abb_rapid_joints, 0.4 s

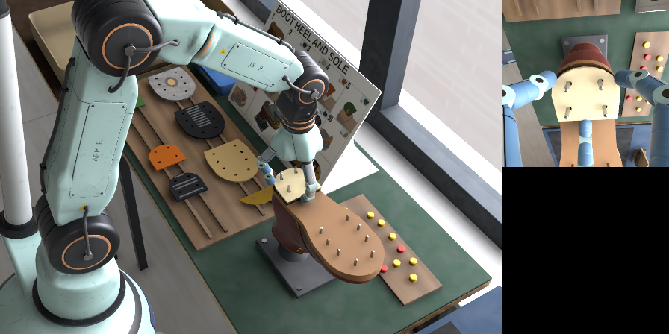R joints 4 4 115 1 52 29, 386 -31 1013, 0 0 -100, 83 -56 0, 74, tips 0 -44 147, 39 22 147, -39 22 147. Torso joints 249. Base. Camera -129 -738 1947, 35 60 -72, 86 -50 1
MoveAbsJ [4.5,4.2,114.9,0.8,51.6,28.9], vmax, fine, tool0;
g_MoveTo 73.8;
Set_thumb [0.0,-44.4,146.5];
Set_index [39.4,22.4,146.6];
Set_middle [-38.9,22.2,146.6];
Set_torso [249.0];
Set_base [0.0,0.0,0.0];

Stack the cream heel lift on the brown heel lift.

MoveAbsJ [4.5,4.2,114.9,0.8,51.5,28.9], vmax, fine, tool0;
g_MoveTo 86.0;
Set_thumb [0.0,-51.9,146.6];
Set_index [44.0,25.7,146.8];
Set_middle [-44.3,25.6,146.7];
Set_base [-0.2,0.0,0.0];
